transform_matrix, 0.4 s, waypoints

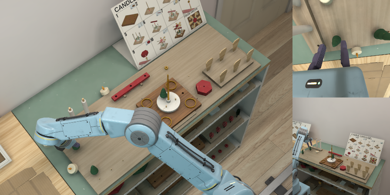R 594 272 84, 0 -34 -94, -100 1 0, 42. Base. Camera -111 452 1400, 44 -32 -84, -65 -76 -5
matrix: -0.013 -1.000 0.000 0.594 -0.939 0.012 -0.343 0.272 0.343 -0.004 -0.939 0.084; gripper: 0.042
base: 0.000 0.000 0.000

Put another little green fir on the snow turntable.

matrix: -0.013 -1.000 0.001 0.599 -0.939 0.012 -0.342 0.270 0.342 -0.005 -0.940 0.050
